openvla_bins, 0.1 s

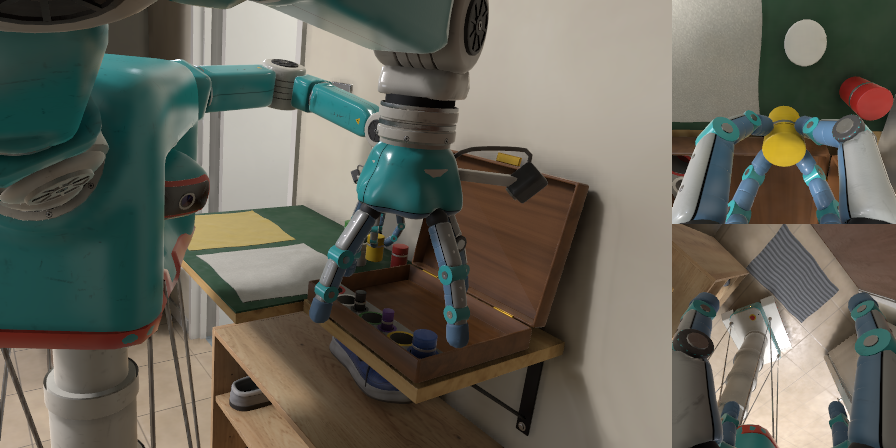R 50 58 475, -9 96 28, -84 8 -54, 126, tips 0 -73 123, 72 0 123, 0 72 123, -72 0 123. L 79 29 1130, -9 95 29, 21 -26 94, 29, tips 0 22 122, 21 0 123, 0 -21 122, -21 0 123. Base. Camera 427, 8 -95 -29

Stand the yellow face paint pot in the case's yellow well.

128 128 128 128 128 128 255 128 128 128 128 128 128 128 128 128 128 128 128 130 120 114 128 128 128 28 128 128 128 128 128 128 128 128 128 128 128 128 128 128 128
